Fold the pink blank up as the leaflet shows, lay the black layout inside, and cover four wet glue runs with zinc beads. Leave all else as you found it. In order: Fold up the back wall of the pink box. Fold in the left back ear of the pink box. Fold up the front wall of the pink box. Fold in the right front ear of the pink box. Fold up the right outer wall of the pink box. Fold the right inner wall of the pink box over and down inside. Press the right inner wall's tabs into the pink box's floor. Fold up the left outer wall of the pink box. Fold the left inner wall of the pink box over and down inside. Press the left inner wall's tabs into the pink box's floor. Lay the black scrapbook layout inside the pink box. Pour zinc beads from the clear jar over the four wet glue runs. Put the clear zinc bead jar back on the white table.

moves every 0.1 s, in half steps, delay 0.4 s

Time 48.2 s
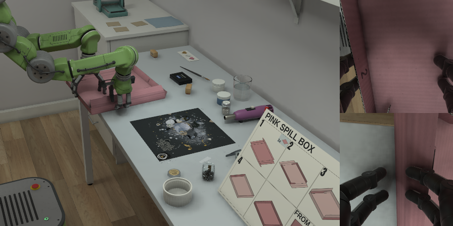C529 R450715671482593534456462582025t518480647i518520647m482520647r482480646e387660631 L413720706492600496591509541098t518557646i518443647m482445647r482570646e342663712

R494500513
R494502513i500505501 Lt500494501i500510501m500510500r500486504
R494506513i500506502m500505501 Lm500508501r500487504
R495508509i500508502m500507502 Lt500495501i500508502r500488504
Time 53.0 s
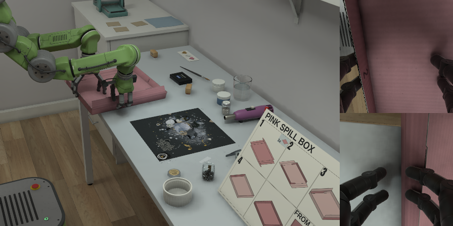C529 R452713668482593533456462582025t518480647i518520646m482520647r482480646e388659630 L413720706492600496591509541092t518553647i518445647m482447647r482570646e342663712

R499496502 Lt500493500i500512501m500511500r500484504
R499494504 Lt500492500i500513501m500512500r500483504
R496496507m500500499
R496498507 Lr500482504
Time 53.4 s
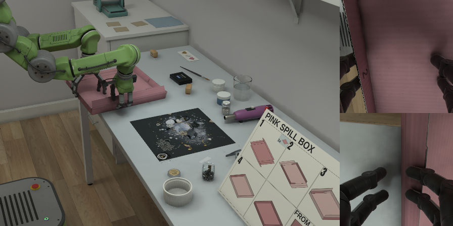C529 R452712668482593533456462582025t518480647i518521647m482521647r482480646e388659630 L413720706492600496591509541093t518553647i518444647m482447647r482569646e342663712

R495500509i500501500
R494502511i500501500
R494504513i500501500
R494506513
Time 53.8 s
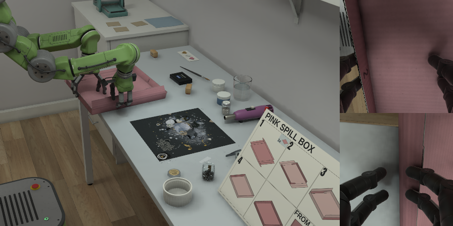C529 R452712669483593533456462582025t518480647i518520647m482520646r482480646e388659631 L413720706492600496591509541088t518549646i518446647m482448647r482570646e341664712

R494510513i500501500
R494512511m500500501
R496512507
R496514505
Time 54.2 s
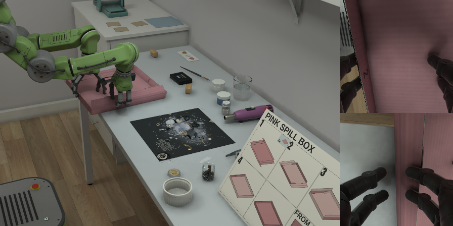C529 R450712671482593533456462582024t518480647i518520647m482520646r482480646e387659631 L413720706492600496591509541087t518549646i518446647m482448647r482570646e341664712

R498516506i500502501
R499516504m500502501
R500516500i500502501m500502501
Ri500502501m500502501
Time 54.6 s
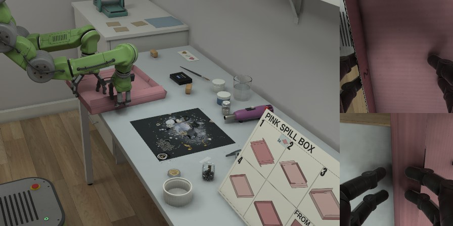C529 R450714672483593534456462582024t518480647i518519646m482519646r482480646e387660631 L413720706492600496591509541087t518549647i518446647m482448647r482570646e342663712

Rm500502501
Ri500501501m500501501
Ri500500501
hold
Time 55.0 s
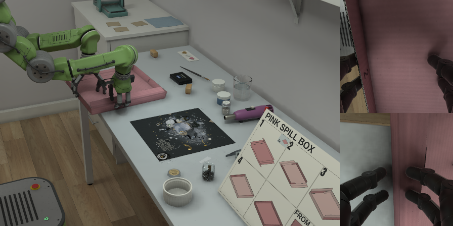C529 R450715672482592534456462581026t518480647i518521646m482521646r482480646e387660631 L413720706492600496591509541087t518549647i518446647m482448647r482570646e342663712

hold
Rm500500501
Ri500499501
R499512502496500499500
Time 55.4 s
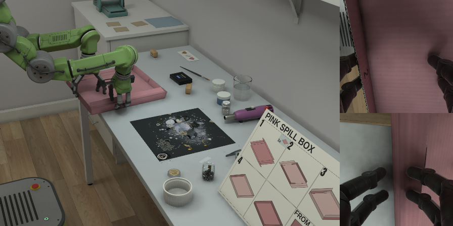C529 R450715672482592534456462581026t518480647i518522646m482521647r482480646e387660631 L413720706492600496591509541087t518549647i518446647m482448647r482570646e342663712

R499516504492500498500
R497518503485500493500
R496518505480500491500i500498501
R496518505478500489500
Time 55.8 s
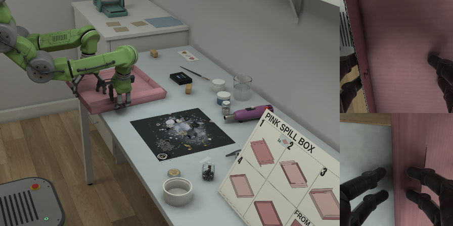C529 R450715672483592534456462581026t518480647i518522647m482521647r482480646e387660631 L413720706492600496591509541087t518549647i518446647m482448647r482570646e342663712

R496518505476500488500i500498500m500499500
R497520503476500488500
R497524503476500488500
R497524501475500488500i500496500
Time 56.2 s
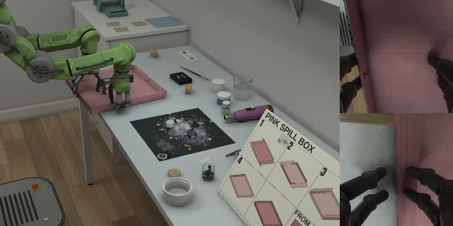C529 R449717673489597522454475585026t518480647i518522648m482522647r482480646e385660633 L413720706492600496591509541087t518549647i518446647m482448647r482570646e342663712

R498522499475500488500m500497500
R499518497482500492500i500495499m500497500
Rm500496500
Ri500495499
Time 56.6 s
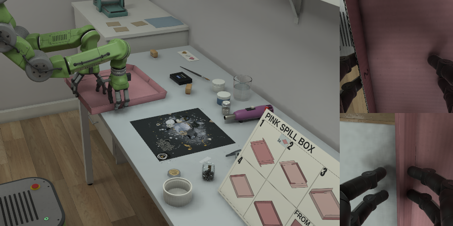C529 R449719674496600508453491588027t518480647i518522647m482522647r482480646e383661635 L413720706492600496591509541087t518549647i518446647m482449647r482570646e342663712

R502510494496500499500i500495500
hold
Rm500496499
R503512499i500494499
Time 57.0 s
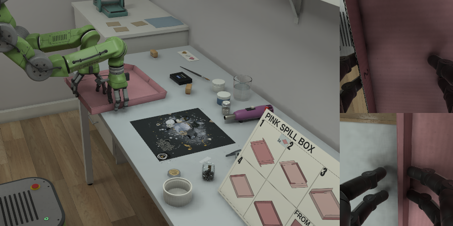C529 R449720674499600501453498588026t518480647i518522647m482522647r482480646e382661636 L413720706492600496591509541087t518549646i518446647m482449647r482570646e342663712

R504512506t500501500i500495499
R504510508t500505500i500498500m500499500r500504500
R504506506i500500501
Rt500505500i500501500m500501500r500505500
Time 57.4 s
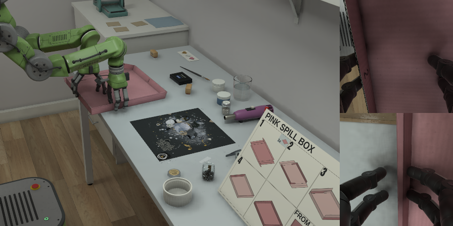C529 R449720675500600501453499588025t518480647i518520647m482520646r482480646e382661637 L413720706492600496591509541087t518549646i518446647m482449647r482570646e342663712

Rt500505500r500505500
Rt500505500r500505500
Rt500505500r500505500
Rt500505500m500500501r500505500
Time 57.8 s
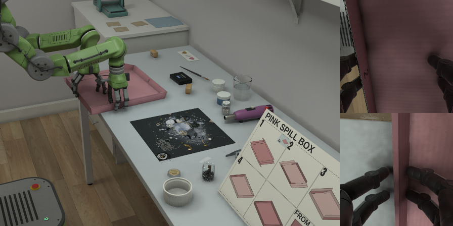C529 R449721676500600500453500588020t518485647i518521647m482521646r482484646e383661637 L413720706492600496591509541087t518549646i518446647m482449647r482570646e342664712

Rt500505500r500505500
Rt500500499r500505500
R500504500t500507496i500489496m500488496r500510495
Rt500518490i500472488m500471487r500525485
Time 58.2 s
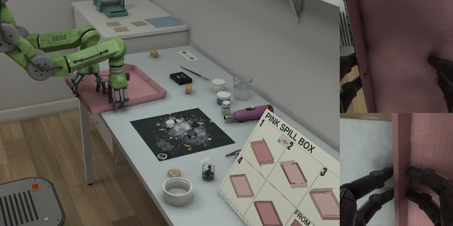C529 R449721676500600500453500588016t518490647i518522647m482522647r482490647e383661637 L413720706492600496591509541087t518549646i518446647m482449647r482570646e342664712

Rt500528483i500459477m500459476r500537473
Rt500528482i500460477m500460476r500538472
Ri500462478m500462478
Ri500464479m500464479
Ri500467480m500467480
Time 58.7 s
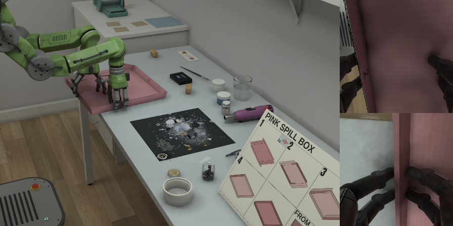C529 R449721675500600500453500588010t518493646i518518645m482518646r482493646e383661637 L413720706492600496591509541087t518549646i518446647m482449647r482570646e341664712

Rt500524484i500471482m500471482
hold
hold
Rt500518490i500478489m500478489r500526484
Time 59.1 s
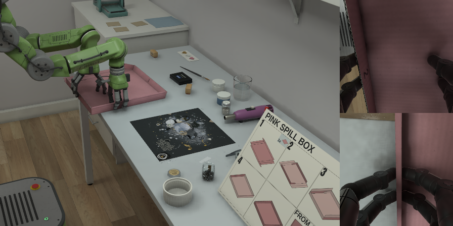C529 R450722675500600500453500588000t518496644i518511643m482511643r482496644e383661637 L413720706492600496591509541086t518549647i518446647m482448647r482570646e341664712

Rt500505497i500493497m500493497r500508496
Rt500499500i500501500m500501500r500499500
Rt500499500i500501500
Rt500499500i500502500m500502500r500499500
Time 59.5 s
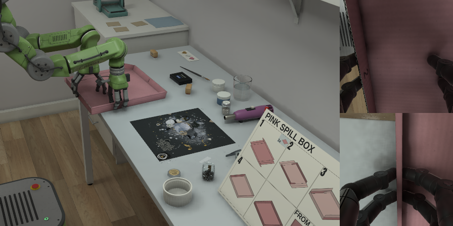C529 R450721675500600499453500588000t518496644i518512643m482511644r482496644e383661637 L413720706492600496591509541086t518549647i518446647m482448647r482570646e341664712

Rt500499499i500502500m500502500r500500499
Rt500492500i500507501m500507501r500493500
Rt500486501i500510502m500510502r500486501
Rt500486501r500483501
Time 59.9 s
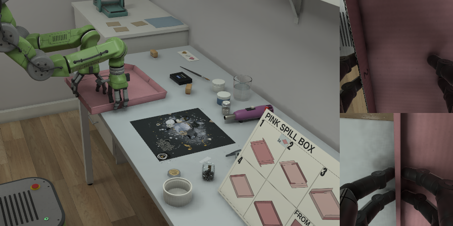C529 R449721675500600500453500588006t518492645i518514644m482514644r482492645e383661637 L413720706492600496591509541086t518549647i518446647m482448647r482570646e341664712

Rt500492501m500505501r500490501
R502496501t500498501i500501501m500500501r500497501
R502484501i500499501m500499501
R500470500
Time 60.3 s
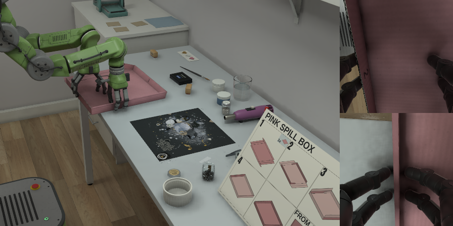C529 R449721676500600500453500588026t518480646i518522646m482522646r482480646e383661637 L413720706492600496591509541086t518549647i518446647m482448647r482570646e341664712

R500462500r500501500
R502464501
R500480500
R500494500
